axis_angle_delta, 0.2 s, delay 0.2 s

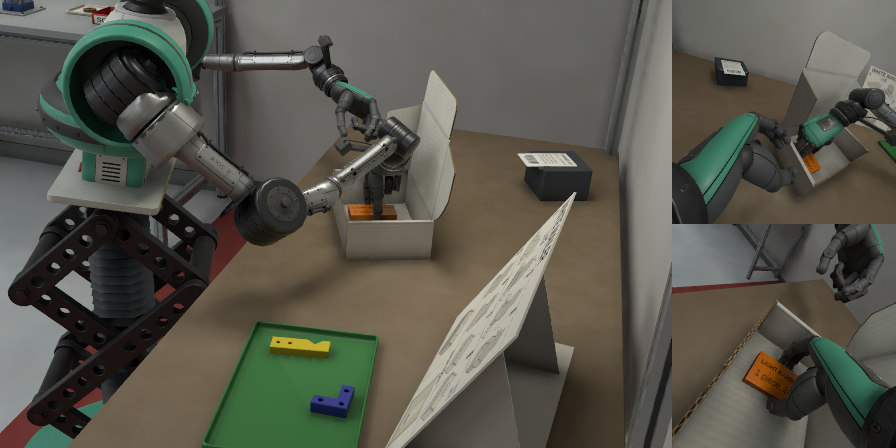R 475 85 21, -1 -1 -100, -7 100 -1, 50, tips 16 12 124, 24 76 125, 7 76 125, -10 43 56, -22 42 51. L 441 215 140, -11 -82 -57, -99 11 4, 35, tips 15 -22 124, 24 -72 126, 6 -72 126, -10 -40 67, -21 -39 60. Base. Camera 294 -1463 748, 6 90 -44, 100 -5 4

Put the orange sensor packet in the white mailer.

right position: 0.0 0.0 0.0; gripper: 5.8; thumb: -0.1 -0.1 0.0; index: 0.0 0.6 0.0; middle: 0.0 0.7 0.0; ring: 0.0 -0.3 0.5; little: 0.0 -0.2 0.4
left position: 0.0 0.0 0.0; gripper: 3.5; thumb: 0.0 0.0 0.0; middle: 0.1 0.0 0.0; ring: 0.0 0.0 0.0; little: 0.1 0.0 -0.1
base: 0.0 0.0 0.0
